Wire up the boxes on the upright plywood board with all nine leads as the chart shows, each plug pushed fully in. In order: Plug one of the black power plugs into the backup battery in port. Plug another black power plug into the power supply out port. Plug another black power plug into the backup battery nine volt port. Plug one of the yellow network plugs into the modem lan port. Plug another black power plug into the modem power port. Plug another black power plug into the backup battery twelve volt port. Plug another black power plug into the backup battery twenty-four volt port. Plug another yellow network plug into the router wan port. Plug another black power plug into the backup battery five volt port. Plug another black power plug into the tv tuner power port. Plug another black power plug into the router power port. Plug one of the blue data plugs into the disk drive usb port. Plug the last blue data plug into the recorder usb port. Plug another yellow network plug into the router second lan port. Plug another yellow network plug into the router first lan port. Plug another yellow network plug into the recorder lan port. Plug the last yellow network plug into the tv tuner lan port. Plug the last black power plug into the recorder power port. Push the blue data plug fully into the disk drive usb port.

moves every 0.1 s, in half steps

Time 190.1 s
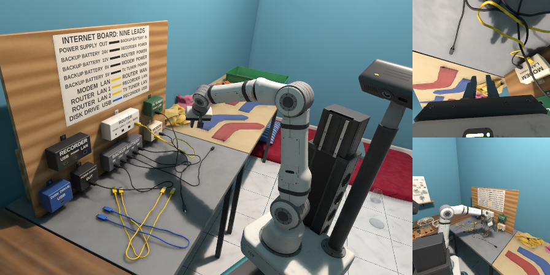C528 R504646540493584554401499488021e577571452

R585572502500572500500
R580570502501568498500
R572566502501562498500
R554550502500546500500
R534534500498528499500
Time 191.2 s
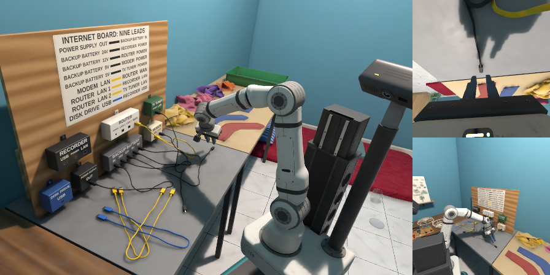C528 R523664541523584549409500542021e572573458

R507532513
R509546521501502498500
R513548523
R508540518
R505524512
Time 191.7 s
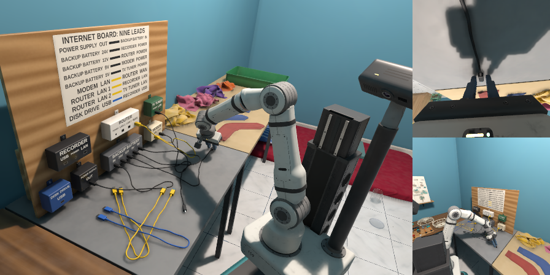C528 R525675546524584549410500544021e568575463

R503512504
R502504501
hold
hold
R500500500500500500479
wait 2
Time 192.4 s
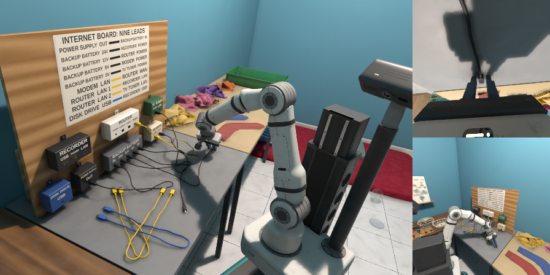C528 R526676546524584549410500544017e567576464

hold
hold
hold
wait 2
R500486500
R498470499
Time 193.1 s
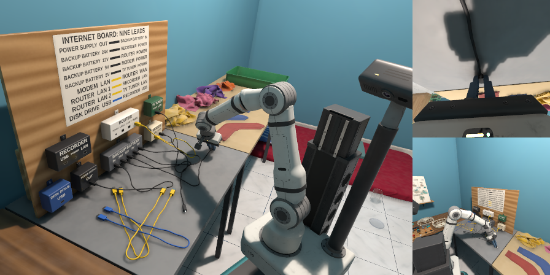C528 R526675546524584549410500544011e568575464

R490450493500494500500
R478436481500488500500
R458430464500478500500
R439436449500466500500
R427442441500460500500
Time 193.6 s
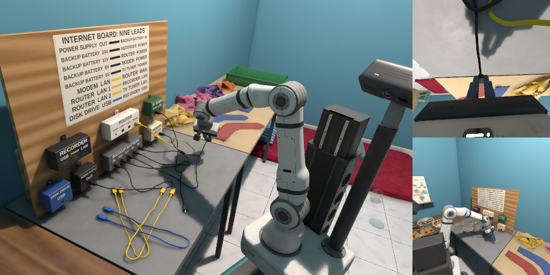C528 R517659539516583553404500528011e574572455

R423446436499458502500
R420450434497456501500
R418454433498454499500
R416458432500454500500
R415460430499454502500
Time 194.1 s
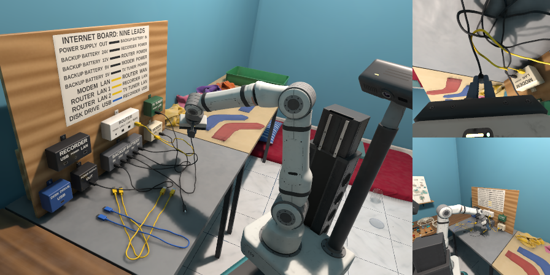C528 R496646521494584554401501487011e578570447

R415460430497452501500
R416462432498452499500
R416462432500454500500
R415464430499454502500
R413468429497452501500
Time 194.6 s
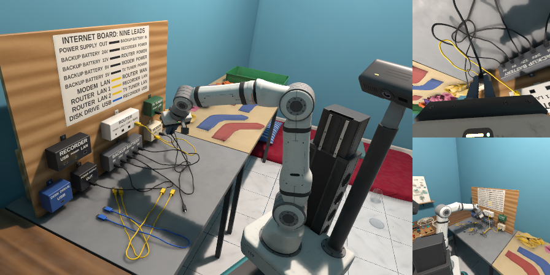C528 R474635502472584546415501447011e576570445

R413474429498452499500
R412480428500450500500
R411486429499450502500
R412492435497454501500
R416496446498460499500
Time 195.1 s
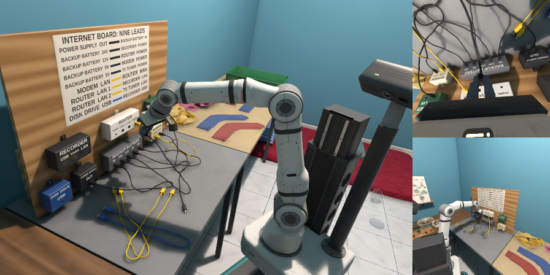C528 R451630482455585529447501415011e567573445

R424506468500472500500
R437516491499482502500
R455518503
R473514508
R487508507
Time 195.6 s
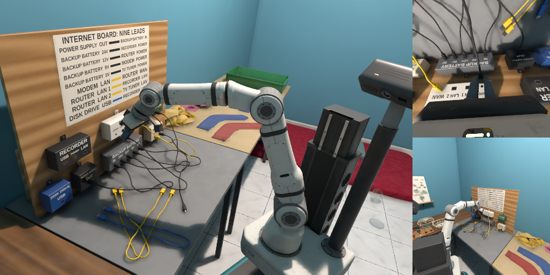C528 R436633479451585521460500408011e555577447

hold
hold
hold
hold
R494496503500498500500
R487494507
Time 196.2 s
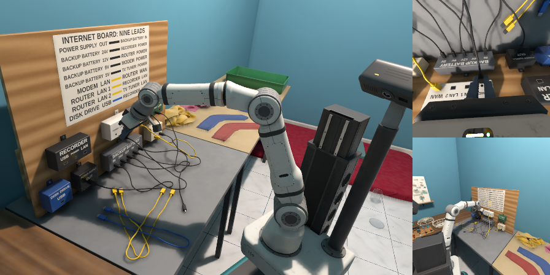C528 R434633480451585521461500408011e554577448

R485496508
R485498508501500503500
R485498508
R485500508
R482498508
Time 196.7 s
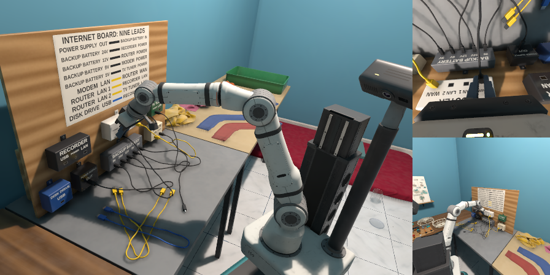C528 R431633481451585521461500408011e550579449

R479498509
hold
hold
R494498503
R497498501
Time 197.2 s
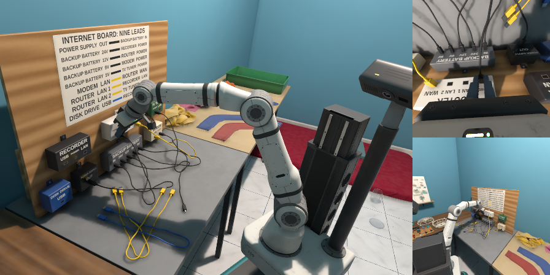C528 R430633482451585521461500408011e548580449

R499498502
hold
hold
hold
hold
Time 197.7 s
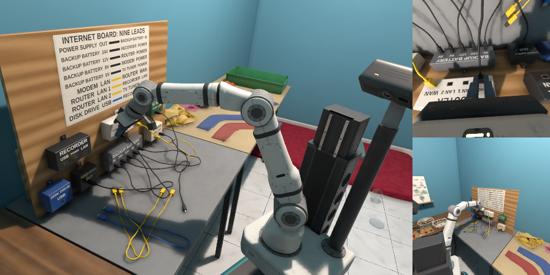C528 R430633482450584521461500408011e549580449

hold
hold
hold
hold
hold
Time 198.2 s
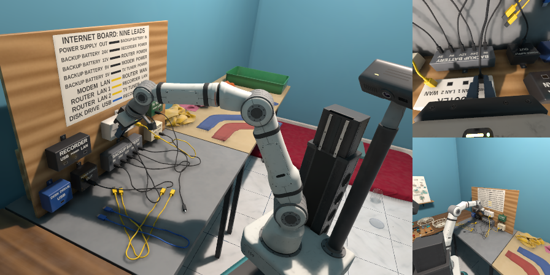C528 R430633482450584521461500408011e549580449

hold
R499498502500500500514
hold
hold
R500500500
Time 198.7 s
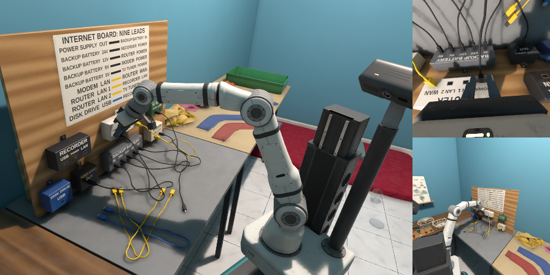C528 R430633482450584521461500408025e549580449

hold
hold
hold
hold
R503496499
R506488497
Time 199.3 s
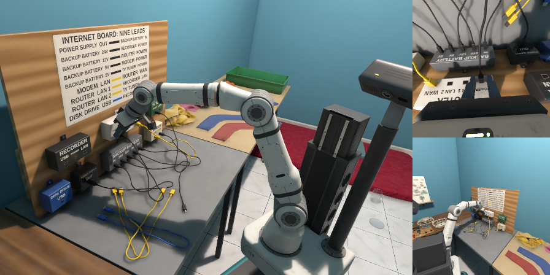C528 R430632482450584521461500408025e549580449

R519476490
R535466478
R547464459
R545478433
R534500411
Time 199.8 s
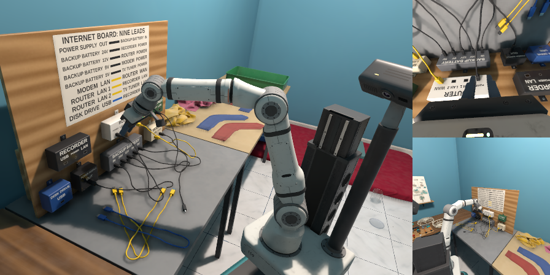C528 R439625473450584521461500408025e559575445

R515524399
R501542396500498500500
R493556399
R491564402
R491572407
